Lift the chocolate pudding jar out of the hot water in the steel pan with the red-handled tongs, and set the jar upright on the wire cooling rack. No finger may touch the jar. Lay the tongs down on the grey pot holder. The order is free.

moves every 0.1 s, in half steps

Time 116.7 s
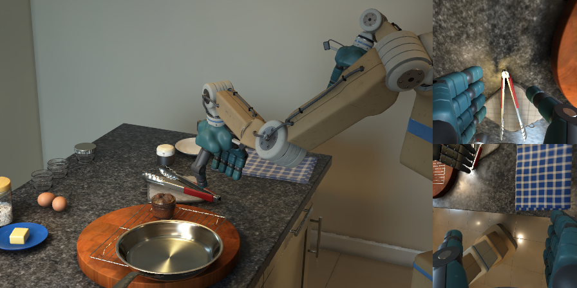C521 R600660754462591481528530591157t500404681i543593684m514593684r486593684l457593684e675634708 L506704710496598517433510426079t500554680i543450683m514450683r486450683l457450683e547647627

L543442456516500513500
L545440452516500513500
L545442454514500514500
L536450462512500512500
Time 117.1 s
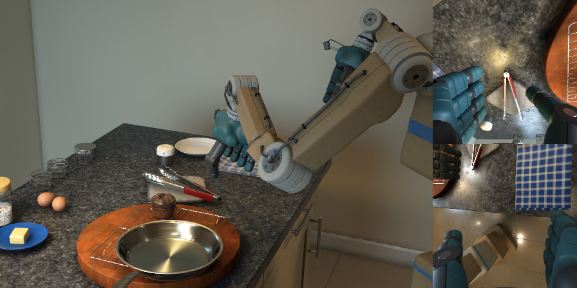C521 R600660754462591482528530591157t500404681i543593684m514593684r486593684l457593684e675633708 L515692701485595529432511428079t500554680i543449683m514449683r486449683l457449683e548654608

L530462473510502509500
L518478485
L507490495502500500500
hold
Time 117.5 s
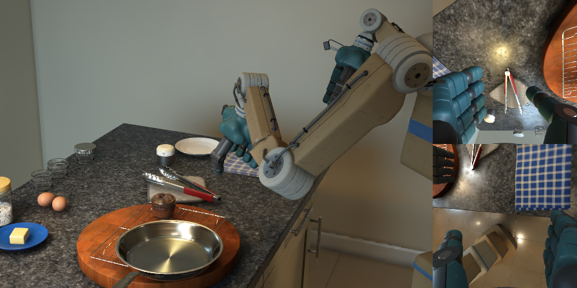C521 R600660754462591482528530591157t500404681i543593684m514593684r486593684l457593684e675633708 L518688699483593533431512428079t500554680i543449683m514449683r486449683l457449683e548655601

hold
hold
hold
hold
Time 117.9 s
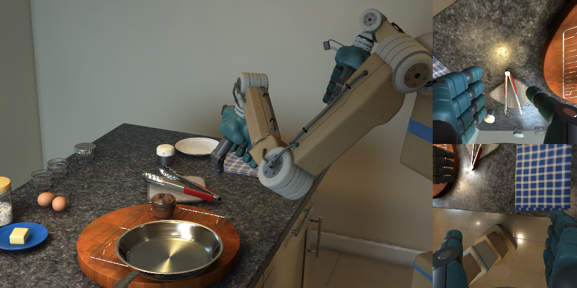C521 R600660754462591482528530591157t500404681i543593684m514593684r486593684l457593684e675633708 L518688699483593532431513428079t500554680i543449683m514449683r486449683l457449683e547655601

hold
L502496498
hold
hold
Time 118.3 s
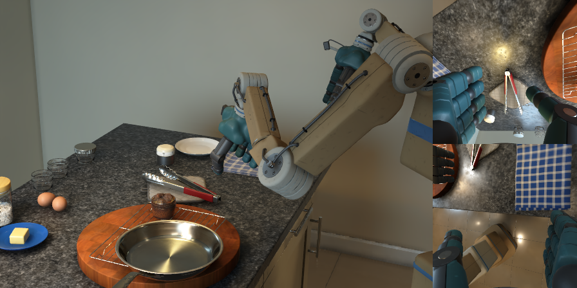C521 R600660754462591482528530591157t500404681i543593684m514593684r486593684l457593684e675633708 L517688699483593532431513428079t500554680i543449683m514449683r486449683l457449683e547655601

hold
hold
hold
hold
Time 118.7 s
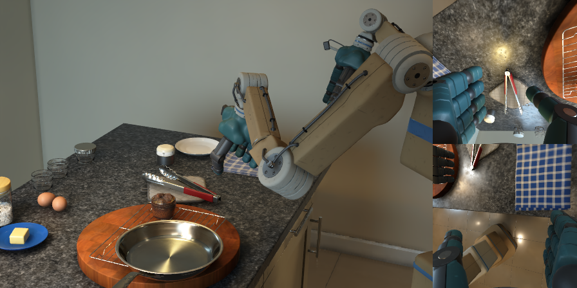C521 R600660754462591482528530591157t500404681i543593684m514593684r486593684l457593684e675633708 L517688698483593532431513428079t500554680i543449683m514449683r486449683l457449683e547655601

done
